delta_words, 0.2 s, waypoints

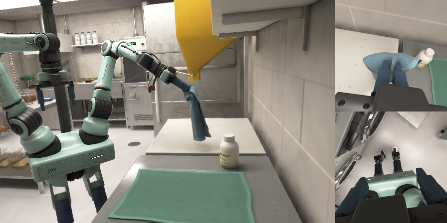R -419 150 884, 0 100 0, -83 0 -56, 94. L 74 149 1115, 80 58 -16, -20 1 -98, 11. Camera 1294, -2 22 97, 100 7 0

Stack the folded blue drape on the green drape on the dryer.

R right 0 L left 11 near 66 tipnear 1 tipright 4 close 5
